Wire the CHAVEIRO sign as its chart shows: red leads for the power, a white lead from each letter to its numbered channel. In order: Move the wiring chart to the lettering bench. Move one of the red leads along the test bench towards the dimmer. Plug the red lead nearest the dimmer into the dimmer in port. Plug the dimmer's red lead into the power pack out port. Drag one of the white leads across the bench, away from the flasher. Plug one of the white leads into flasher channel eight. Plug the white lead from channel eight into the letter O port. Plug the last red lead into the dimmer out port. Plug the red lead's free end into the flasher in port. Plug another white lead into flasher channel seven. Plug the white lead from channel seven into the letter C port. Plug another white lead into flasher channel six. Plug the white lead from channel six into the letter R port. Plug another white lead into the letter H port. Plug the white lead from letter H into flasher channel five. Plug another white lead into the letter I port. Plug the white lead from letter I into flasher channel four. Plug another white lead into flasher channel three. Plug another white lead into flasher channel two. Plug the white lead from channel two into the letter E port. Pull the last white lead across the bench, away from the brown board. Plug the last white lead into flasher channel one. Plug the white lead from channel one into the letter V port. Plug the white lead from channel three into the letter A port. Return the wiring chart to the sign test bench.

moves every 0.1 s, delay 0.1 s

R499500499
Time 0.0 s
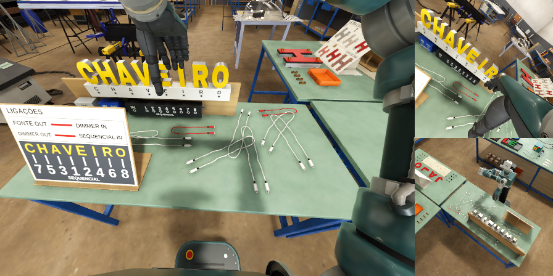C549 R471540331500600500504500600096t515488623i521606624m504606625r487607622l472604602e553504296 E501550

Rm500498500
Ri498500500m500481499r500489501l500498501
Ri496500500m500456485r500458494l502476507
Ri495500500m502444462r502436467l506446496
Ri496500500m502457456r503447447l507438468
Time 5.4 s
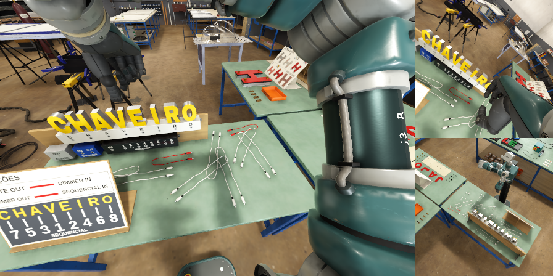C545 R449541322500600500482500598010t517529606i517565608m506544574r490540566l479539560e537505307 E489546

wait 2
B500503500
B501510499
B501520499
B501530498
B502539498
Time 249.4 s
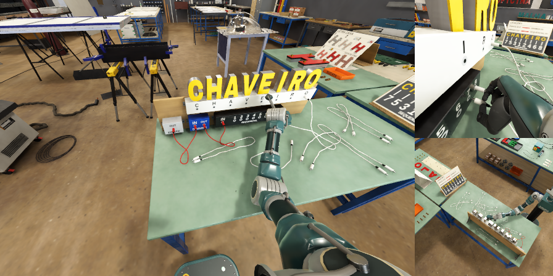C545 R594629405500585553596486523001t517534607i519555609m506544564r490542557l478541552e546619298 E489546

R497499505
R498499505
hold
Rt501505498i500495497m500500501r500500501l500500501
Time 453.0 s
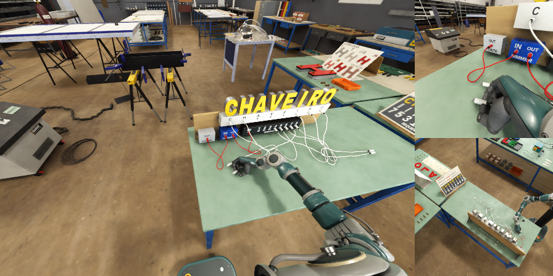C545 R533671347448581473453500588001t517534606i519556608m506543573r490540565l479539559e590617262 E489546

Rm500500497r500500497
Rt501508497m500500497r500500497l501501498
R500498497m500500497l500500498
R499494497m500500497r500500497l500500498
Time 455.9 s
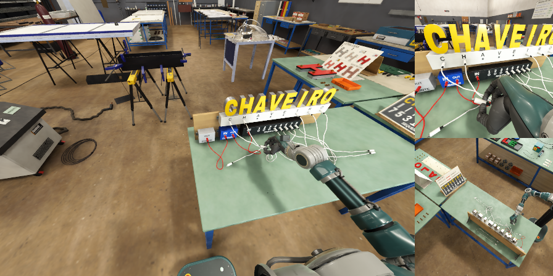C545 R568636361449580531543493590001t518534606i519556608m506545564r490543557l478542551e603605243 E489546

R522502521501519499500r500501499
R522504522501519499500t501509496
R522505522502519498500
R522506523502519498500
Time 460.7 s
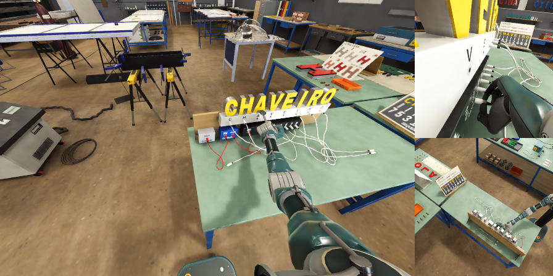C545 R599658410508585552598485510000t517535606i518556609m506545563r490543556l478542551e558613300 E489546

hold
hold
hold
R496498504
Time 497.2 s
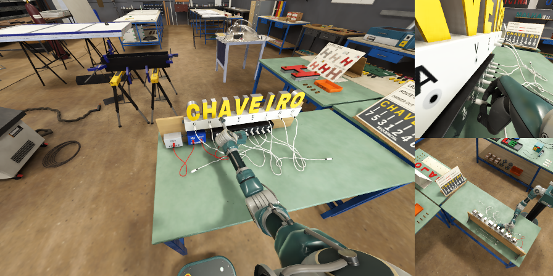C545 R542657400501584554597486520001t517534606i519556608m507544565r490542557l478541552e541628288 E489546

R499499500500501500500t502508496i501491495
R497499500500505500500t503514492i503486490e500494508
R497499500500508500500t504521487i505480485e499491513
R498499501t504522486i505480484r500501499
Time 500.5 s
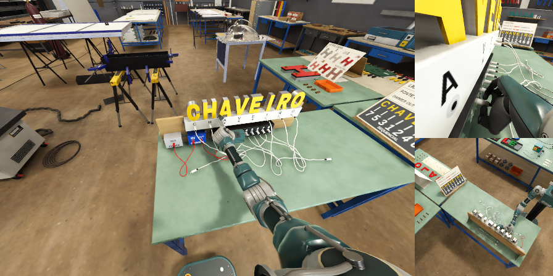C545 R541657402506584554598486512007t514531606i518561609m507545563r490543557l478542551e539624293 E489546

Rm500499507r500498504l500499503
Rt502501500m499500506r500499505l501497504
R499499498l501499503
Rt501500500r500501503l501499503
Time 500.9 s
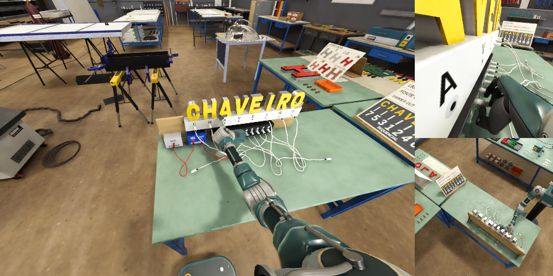C545 R541657402506584554598486512010t516529606i518565608m507543572r490540562l478540556e540624294 E489546

R499499498m500500501r500500502
R500497496m500500501l500500501
R500487488i500499500l500500501
R500477479
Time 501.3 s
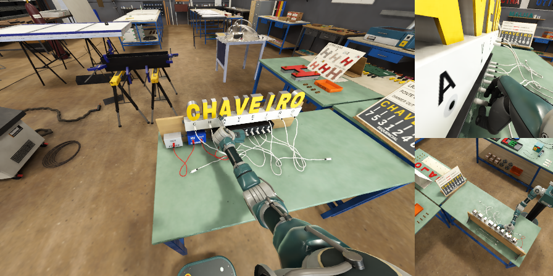C545 R541657402506584554598486512011t517529606i517566608m506543574r490540565l479539559e540624293 E489546

R501473471
R502473467e516509483
R503473465
R504474464
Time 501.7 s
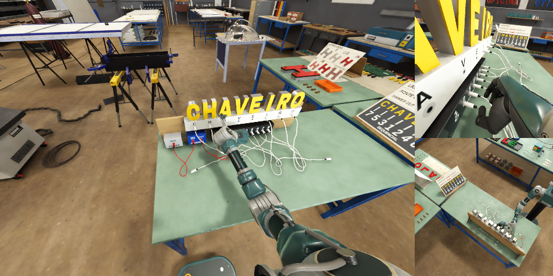C545 R542647391506584554598486512010t517529606i518565608m506543574r490540566l479539559e545629286 E489546

R504476462
R504477462500500499500
R505481462e515506482
R505485465
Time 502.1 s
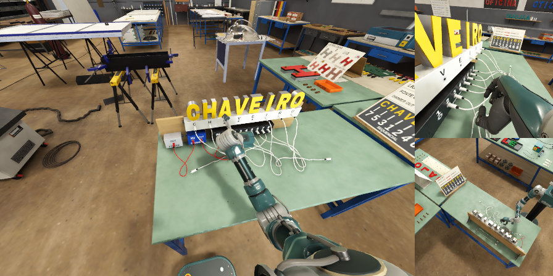C545 R543636375506584554598486512010t517529606i518565608m506543574r490540566l479539560e550633277 E489546

R503491478
hold
hold
hold
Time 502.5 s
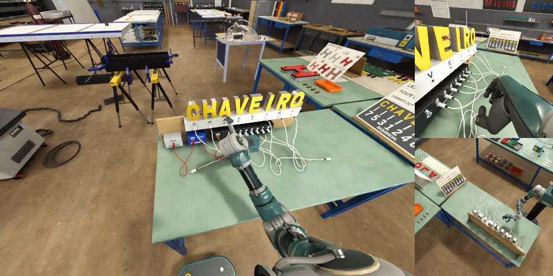C545 R545632366506584554598486512010t517529606i518565608m506543574r490540566l479539560e554634273 E489546

hold
hold
B500498500
B500492500
B500483500
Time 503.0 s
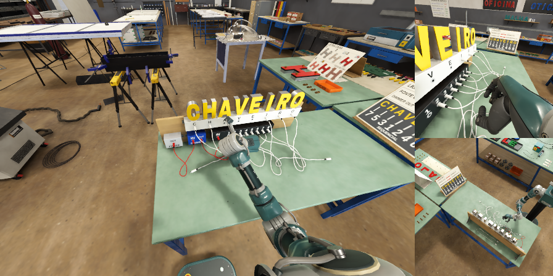C545 R545632366506584554598485512010t517529606i518565608m506543574r490540566l479539560e554634273 E489546

B500474500
B500467500
B500460499
B500455499
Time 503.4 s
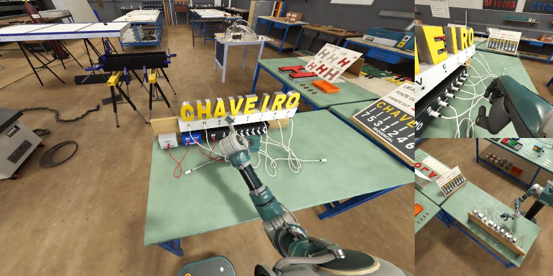C545 R545632366506584554598485512010t517529606i518565608m506543574r490540566l479539560e554634273 E489546

B500452500
B501450500
B501449500
B500450500
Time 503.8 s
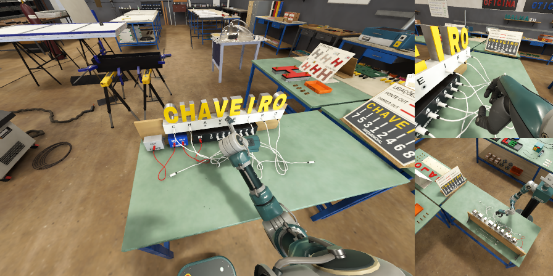C545 R545632366506584554598485512010t517529606i518565608m506543574r490540566l479539560e554634273 E489546

B500452500
B500456499
B500462499
B500469500
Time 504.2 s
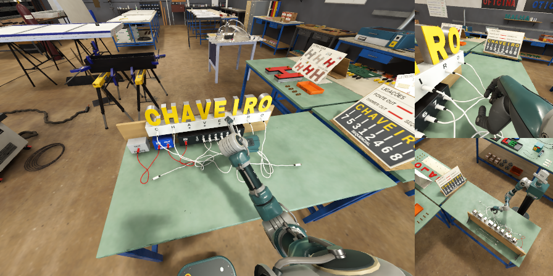C545 R544632366506584554598486512010t517529606i518565608m506543574r490540566l479539560e553634273 E489546

B500476500
B500484500
B500493500
hold
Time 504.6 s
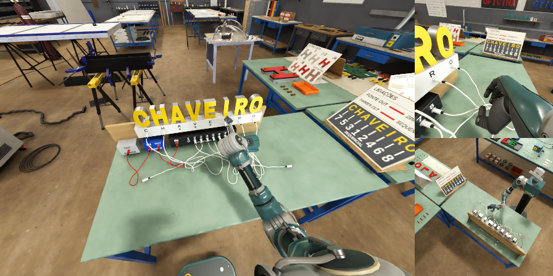C545 R544632366506584554598486512010t517529606i518565608m506543574r490540566l479539560e552634273 E489546

hold
R501499499 B500500500
R508499502501503501500
R519497506503509502500
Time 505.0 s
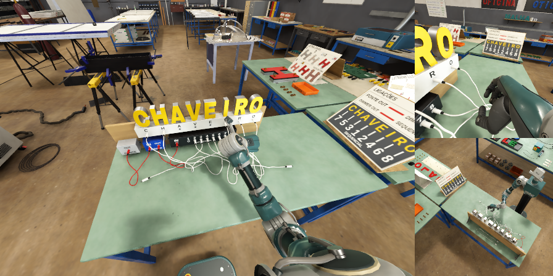C545 R545632366506584554598485512010t517529606i518565608m506543574r490540566l479539560e554634273 E489546

R531494511506516502500
R544492512508523503500e489497512
R555494511509529504500e485496515
R563498506509534504500e484494518
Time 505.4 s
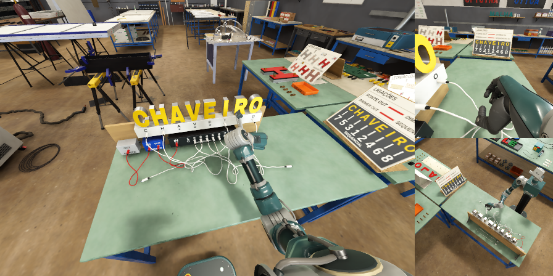C545 R558630370516580557599489489010t517529606i518565608m506543574r490540566l479539560e551633276 E489546

R567503499509537505500e483492520
R566511491508538505500e482491521
R559520484506538504500e481489521
R548528478504537504500e480488522
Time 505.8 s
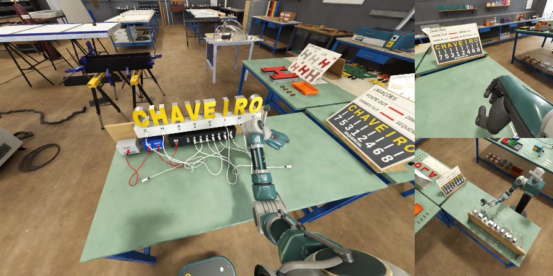C545 R587632370540575552580499440010t517529606i518565608m506543574r490540566l479539560e544630284 E489546

R534534474502534504500e481487521
R520538474499530504500e482487520
R508539476497525503500e483486519
R498536479497520503500e485487516
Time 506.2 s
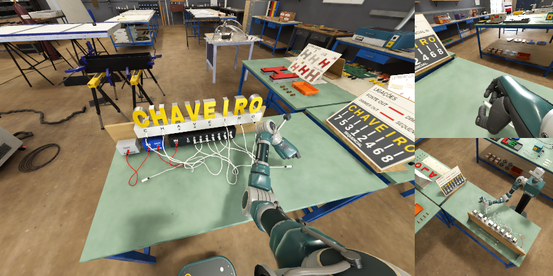C545 R603646359557577530541505409010t517529606i518565608m506543574r490540566l479539560e536625292 E489546

R491531483497516503500e488488513
R488524487497511503500e491490511
R490517491497507502500e495492508
R493509495498504501500e498494506
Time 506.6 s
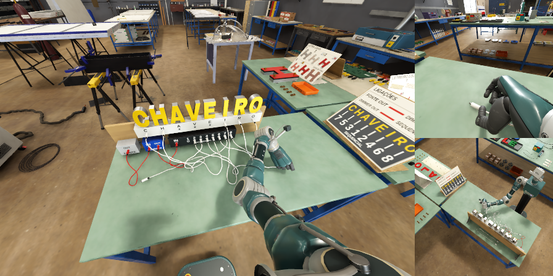C545 R601660351558580512518501402010t517529606i518565608m506543574r490540566l479539560e531621297 E489546

hold
hold
hold
R506499500
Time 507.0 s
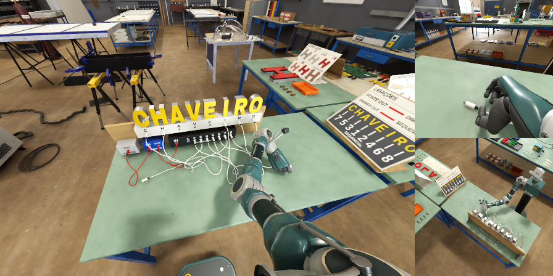C545 R599663350558581509515500401010t517529606i518565608m506543574r490540566l479539560e530620299 E489546

R512501502500499500500
R515504503500497500500
R512507502501496500500
R508509500501497500500
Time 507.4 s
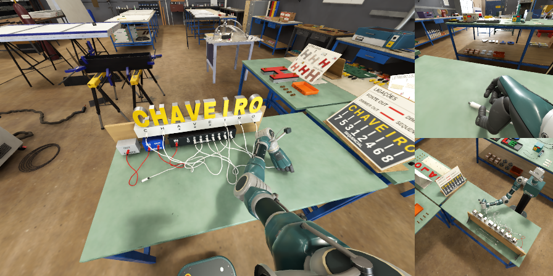C545 R603664351558581510517500401010t517529606i518565608m506543574r490540566l479539560e533619300 E489546

R504511499500498500500
R501511500500498500500
R500510499
hold
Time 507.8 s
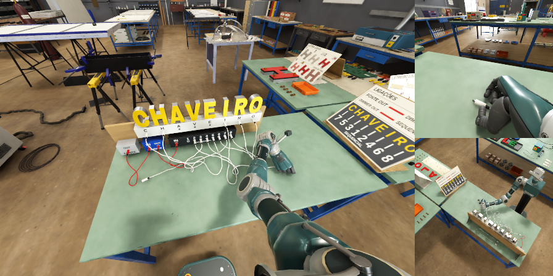C545 R606668352557581512521500402010t517529606i518565608m506543574r490540566l479539560e535619299 E489546

hold
R499500499
hold
Rt500503500i500497500
Rt500505500i500495500
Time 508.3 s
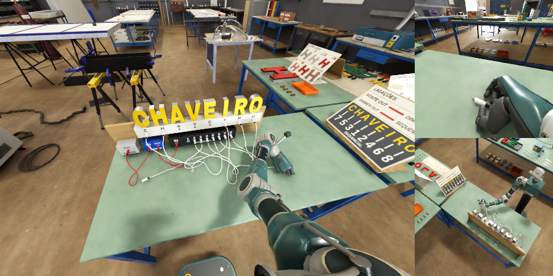C545 R606670352557581512521500402010t517529606i518565608m506543574r490540566l479539559e536619299 E489546

R499501499i500495500
Ri501494500
Ri501494500
Rt500501500i501494500
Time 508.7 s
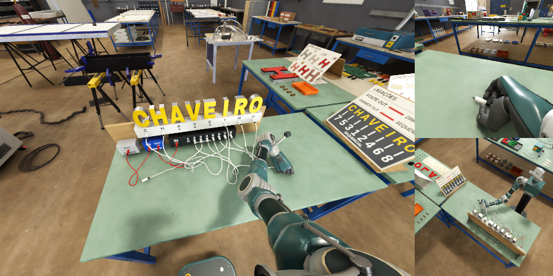C545 R606670352557581512521500402003t517534606i518559608m506543574r490540566l479539559e536619299 E489546

Rt500499500i500499499
Rt501502498i501496497
Rt501506497i501493496m500500497r500500498l500500498
Rt501508496i501491496r500500497l501500497
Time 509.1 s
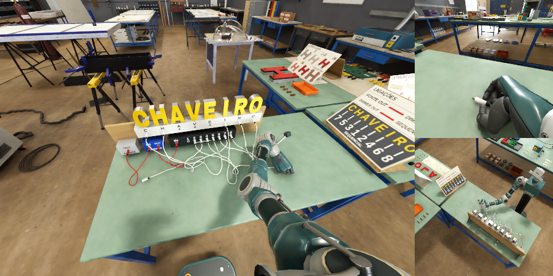C545 R606670352557581512521500402001t518534606i519556608m506543574r490540566l479539559e536619299 E489546

Ri501492496m500500497
Rt501508497m500500497r500500497l501501497
Rm500500497r500500497
R500497499m500500497l500500498
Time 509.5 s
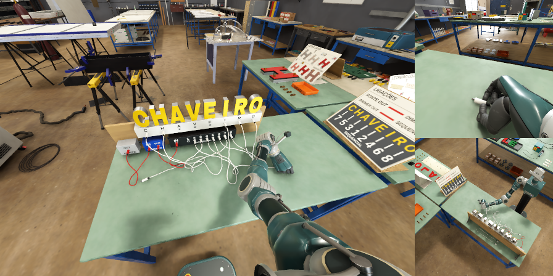C545 R606670352557581512521500402001t518534606i519556608m506543570r490540562l479539556e536619299 E489546

R499493499m500500497r500500497l500500498
R499487499t500506497i501493496m500500497l500500498
R499483498t500504498i501495498m500500497r500501497l500501498
R499477498500500499500t500503498i501496498m500501498
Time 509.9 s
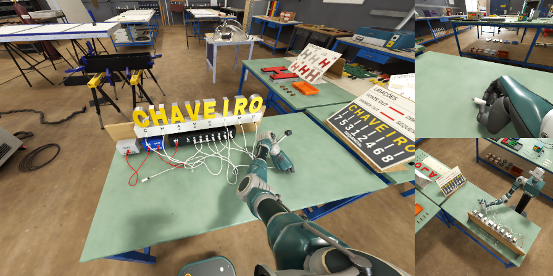C545 R606667352557581512521500402000t518534606i519556608m506544566r491540559l479540553e535620299 E489546

R499474499l500501499
R499482499r499502500
hold
hold
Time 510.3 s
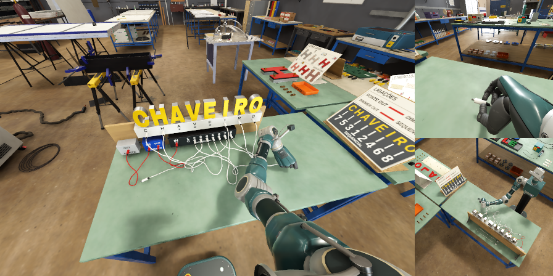C545 R606659352557581512521500402001t517534606i519556608m506544564r490541558l479541552e533620299 E489546

hold
hold
B495506500
B487518500
R498497497 B479531501
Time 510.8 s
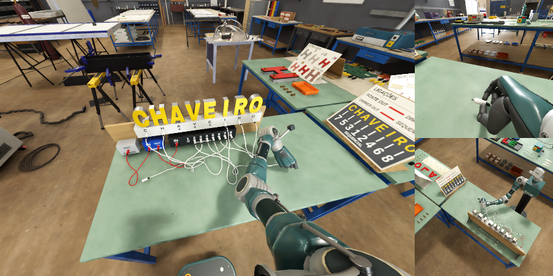C546 R606659351557581512521500402001t517534606i519556608m506544564r490542558l479541552e532619298 E489546

B472541501
B467547501
B466549501
B469546501
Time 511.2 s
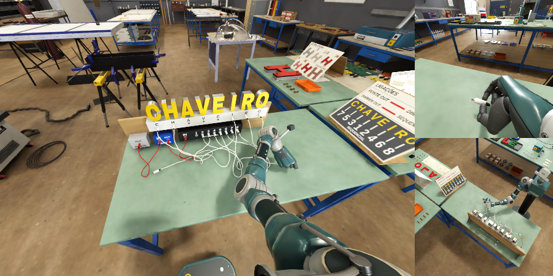C546 R605658351558581512521500402001t517534606i519556608m506544564r490542558l479541552e532620298 E489546

B473539501
B480529501
B488516501
hold
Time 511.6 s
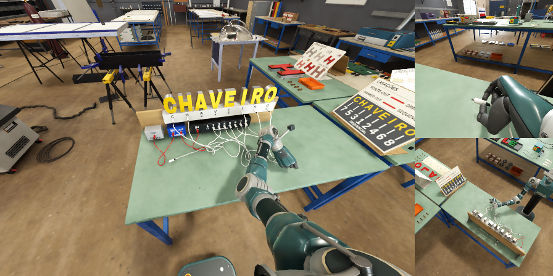C545 R607658352558581512521500402001t517534606i519556608m506544564r490542558l479541552e535619300 E489546

hold
hold
hold
hold
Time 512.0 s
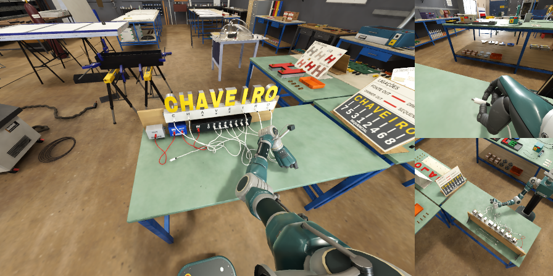C546 R606659352557581512521500402001t517534606i519556608m506544564r490542558l479541552e533619299 E489546

hold
hold
hold
hold
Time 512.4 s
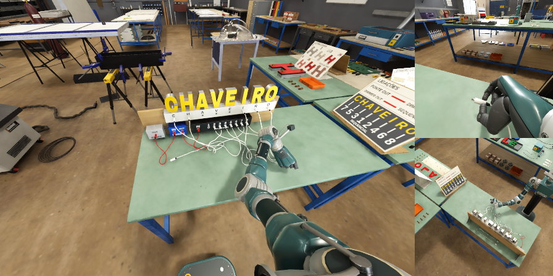C545 R606659352558581512521500402001t517534606i519556608m506544564r490542558l479541552e533620299 E489546

hold
R497484492501496500500
R493470485502492500500
R487466486502487500500
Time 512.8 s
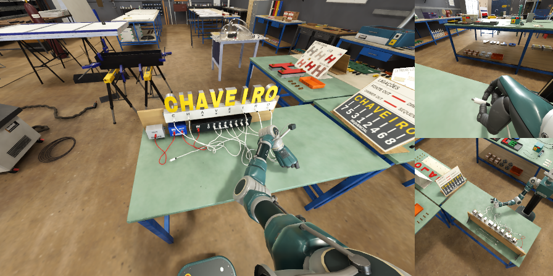C546 R605654350557581515525501403001t517534606i519556608m506544564r490542558l479541552e531621297 E489546

R482470494502484500500t501503499i501495497e487515479
R478475501503482501500t501504498i501494496r500500499e494514479
R476478505503482501500t501505498i501493496m500500499r500501499l500501499e500513480
R473481508503482501500t501504498i501494496r500501498e502511484
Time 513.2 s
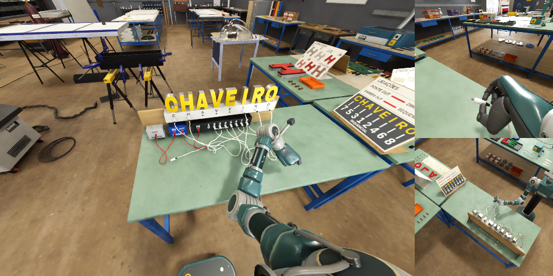C545 R598643349550581532547506412001t518534606i519556608m506544564r490542558l479541552e525628288 E489546

R472483511503481502500t501505498i501493496e505510487
R471485514503481502500i501494496m500501499e507507490
R471486515503481502500t501504499i501495497e502504493
R470488516502481503500t501503499e496501497
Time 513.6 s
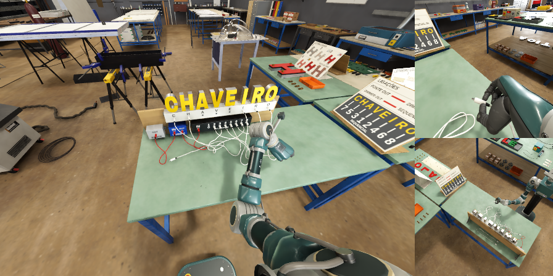C545 R585636356537580547569511428001t518534606i519556608m506545563r490543556l478542551e526632282 E489546

R469488518502482503500m500499501r500500501e501500499
R469489521502482503500l500499501e508500501
R469491522502481503500t500504498m500499502e505499503
R468492523502481503500m500500501e498497505
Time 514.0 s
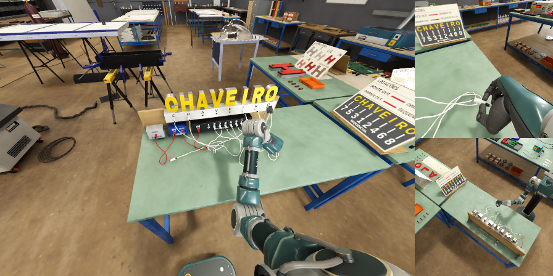C545 R572631365518580557585516450001t519534607i519555608m506544564r490543557l478541552e527633281 E489546

R468492525502481503500m500501500l501500500e495495508
R467493528502481504500i501496498e496493511
R468495530501482504500e505493513
R468496532501482504500i501495497e520492516
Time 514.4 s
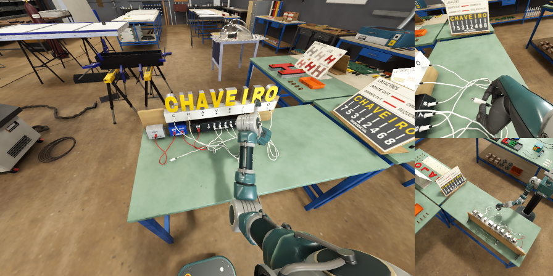C545 R558629378497579561595522476001t518534607i519556608m506545564r490543557l478541552e526631284 E489546

R468497534501481504500t500505497i501494496r500500499e530489518
R469499538501482504500t500506497i501493496m500500499l500501499e531484522
R471501540500483503500t500507497e530479525
R475503540500485503500t501508496i502492495e520477526
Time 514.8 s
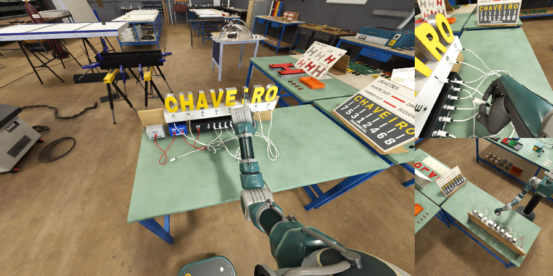C545 R544628394477578558596527502002t518534607i519556608m506545563r490543557l478542551e536626292 E489546

R480505540500488503500e506477525
R484506536500493502500e495477523
R489505530500497501500t500508496e496478521
R494503517e499486513
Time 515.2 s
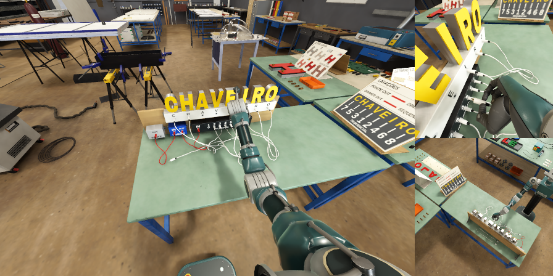C546 R535631411467578553594530516001t518534607i520556608m506545563r490543556l478542551e540616302 E489546

Re501494505
Rt500507497i500493496r500500499
Rt500504498i500495497
Rt500503499i500496498r499500500l500500501
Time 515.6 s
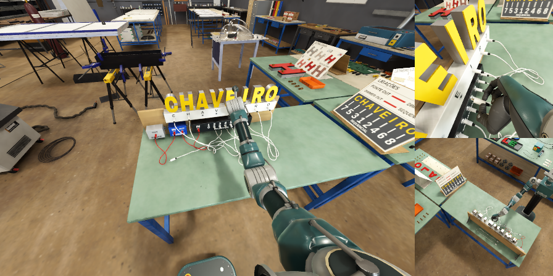C545 R535631414466577553594530516001t518534607i519556608m506545563r490543556l478542551e540613305 E489546

R499500501m500500501r500500501l500499501
R498500505498500500500
R496499509496500499500m500499502r500499501l501499501
R496499511496499499500
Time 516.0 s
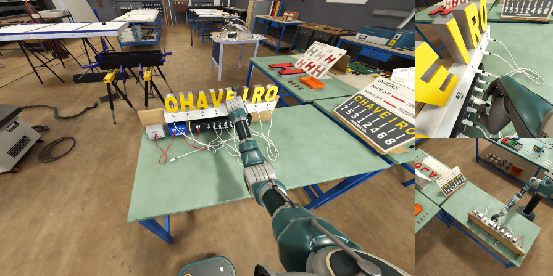C545 R535632416466579552594530516002t518534607i519555608m506545564r490543557l478541552e539611306 E489546

R497499510497499499500
R498498508
R498498506
R498499504
